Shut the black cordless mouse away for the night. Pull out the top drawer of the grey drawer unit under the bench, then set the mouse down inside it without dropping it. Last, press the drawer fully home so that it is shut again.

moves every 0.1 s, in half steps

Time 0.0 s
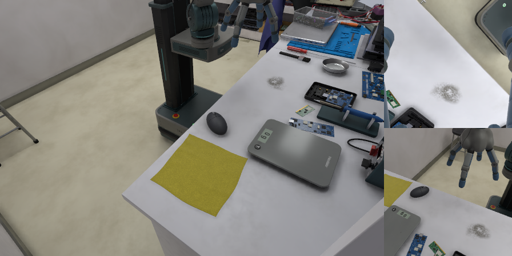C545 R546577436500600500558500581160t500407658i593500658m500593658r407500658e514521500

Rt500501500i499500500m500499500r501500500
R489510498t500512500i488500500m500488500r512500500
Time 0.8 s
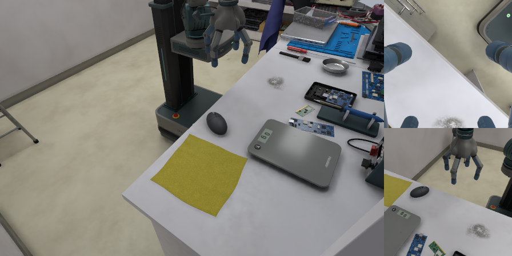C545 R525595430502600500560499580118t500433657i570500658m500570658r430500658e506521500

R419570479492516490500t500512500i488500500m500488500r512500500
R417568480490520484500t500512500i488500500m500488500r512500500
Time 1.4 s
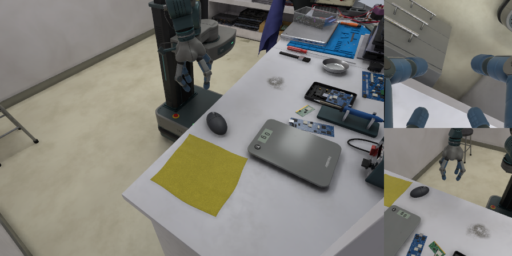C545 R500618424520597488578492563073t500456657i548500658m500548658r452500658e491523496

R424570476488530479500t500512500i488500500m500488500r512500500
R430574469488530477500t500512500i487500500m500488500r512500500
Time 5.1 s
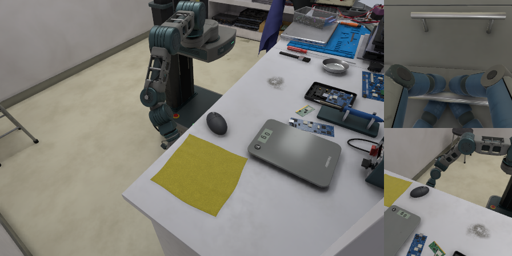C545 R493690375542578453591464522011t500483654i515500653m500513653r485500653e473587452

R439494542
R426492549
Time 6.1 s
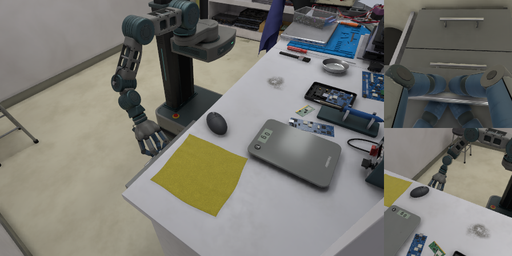C545 R457690401542578453591464521010t500484654i515500653m500512653r486500653e446583468

R453492529
R465492521
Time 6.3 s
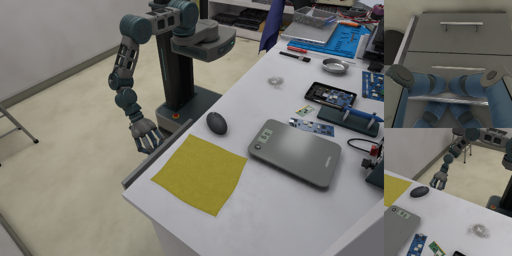C545 R454691404542578453591464521009t500484654i514500653m500512652r486500653e443583470

R475492513
Ri485499491r516499490
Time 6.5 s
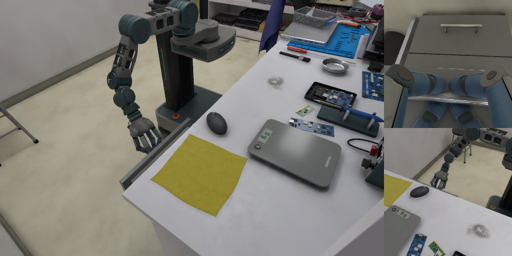C545 R452691405542578453591464521009t500484654i514500653m500512652r487500653e442583471

hold
R494492500
Rt500511494i485499491r515499491
Rt500505497i493499496m500493496r507499496
Rt500499500i501500500m500501500r499500500
Rt500498500i502500500m500502500r498500500
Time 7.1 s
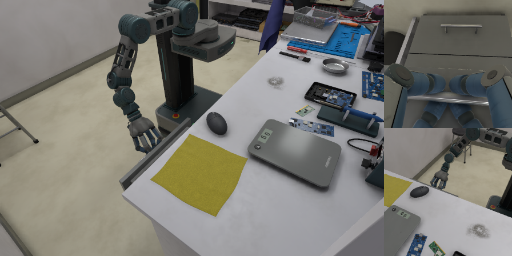C545 R452690405542578453591464521012t500482654i516500654m500514653r485500653e442583472

R492490503t500496500i504500500m500504500r496500500
R489482506t500490501i511500501m500512501r489500501
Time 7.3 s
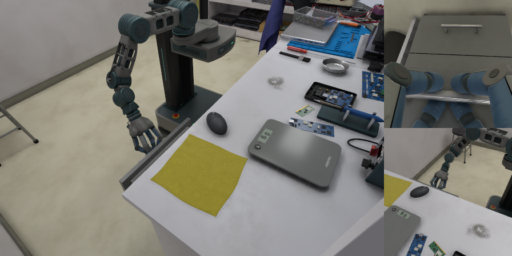C545 R451690405542578453591464521019t500479655i519500654m500517653r482500654e441583472

R486474513t500487502i514500503m500517503r485500503
R481462519t500488502i515500502m500517503r485500503
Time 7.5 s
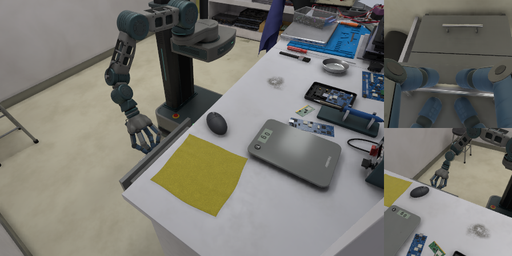C545 R450686407541578453591464521038t500470656i528500656m500527655r473500655e440580473

R481452524504500501500t500495502i508500503m500509503r492500503
R483432519510504505500i502500501m500502501
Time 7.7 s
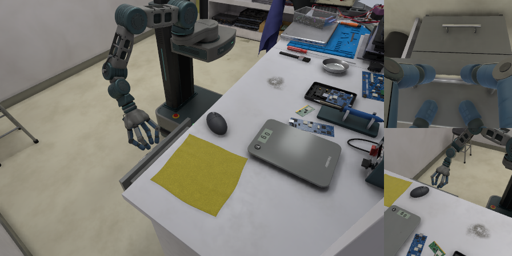C545 R447681409540579454592465520048t500467657i534500657m500533657r467500657e439575475

R493412505516506509500t500498501i502500501m500503501r496500501e527406510
R506400494521508512500t500485500i514500500m500515500r485500500e549400502
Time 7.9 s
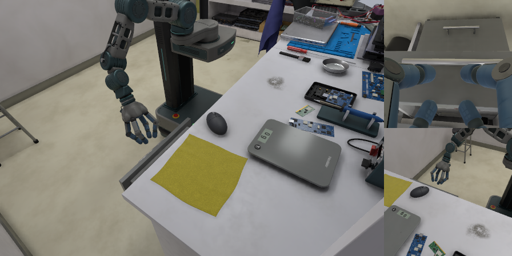C545 R446671409536583458593467515050t500465658i534500657m500534657r465500658e442565476

R513398489526510514500t500474500i526500500m500527501r473500500
R528400484529512515500t500476500i524500500m500524500r476500500
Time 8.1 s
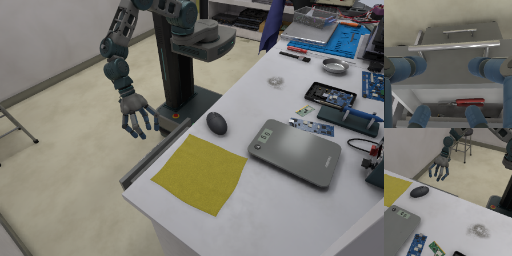C545 R448660408530589464595471508084t500447658i550500658m500551658r449500658e449555476

R538402482529512515500
R549404483529512515500i507500500
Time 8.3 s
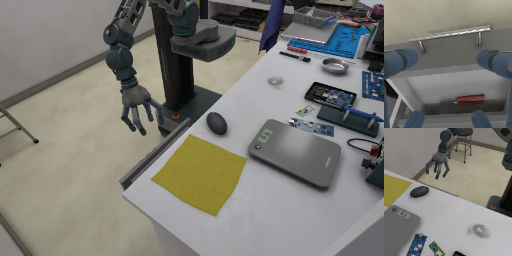C545 R452650407523593472597476501101t500439658i559500658m500559657r440500658e458546476

R557408482529512517500m500503500
R560412483529510515500
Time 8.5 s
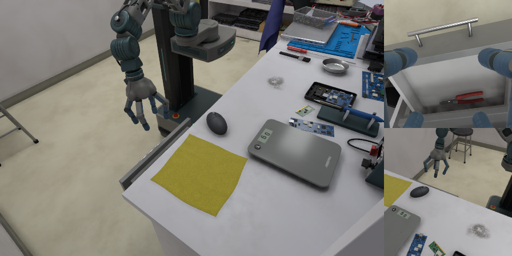C545 R458640406516597481598483495103t500438658i561500658m500561657r439500658e467541475

R560414483526510514500
R552422486521508512500
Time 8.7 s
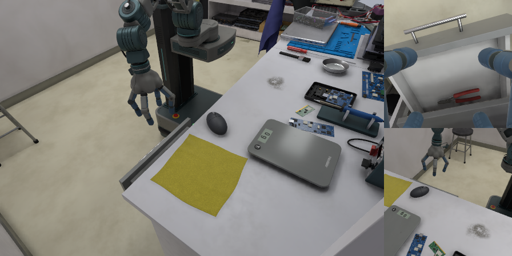C545 R464631404511599489599488490104t500438658i561500658m500561658r439500658e475538474

R549432487516506509500
R531456491511504507500
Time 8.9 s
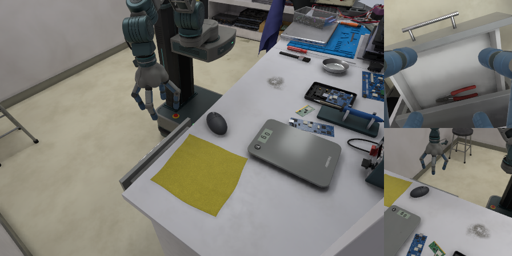C545 R468625403508599493599491487104t500438658i561500658m500561658r439500658e480536473

R515480495
hold
